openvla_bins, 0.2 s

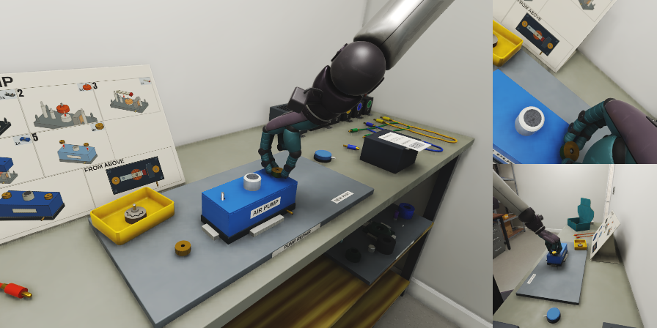R 63 9 600, -5 90 44, -70 -35 62, 16, tips 14 31 124, 24 61 125, 6 62 125, -10 41 58, -21 41 53. Camera 369, 5 -89 -45

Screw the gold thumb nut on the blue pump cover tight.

128 128 128 125 161 145 2 128 128 128 128 128 128 128 128 128 127 129 127 128 129 127
